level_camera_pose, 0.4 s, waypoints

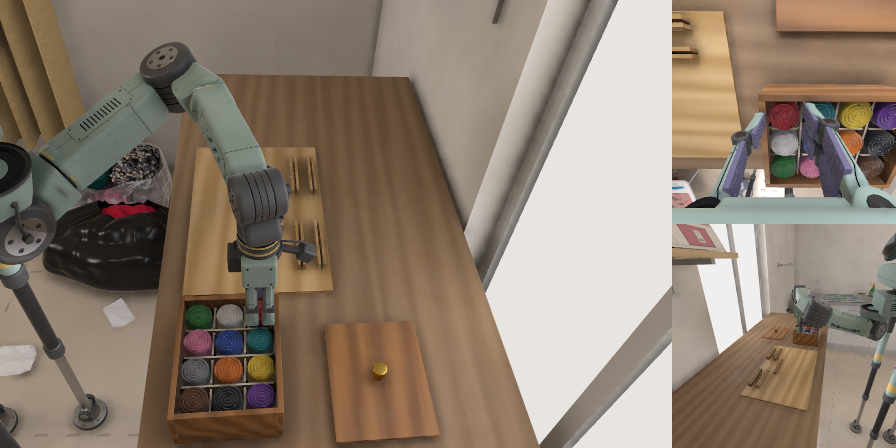R -62 781 561, 0 100 0, 11 0 -99, 47. Base. Camera 887, 6 72 69, 100 -8 0
R485695390500600500511500401047 B500500500

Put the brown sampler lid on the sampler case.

R485694390500600500511500401058
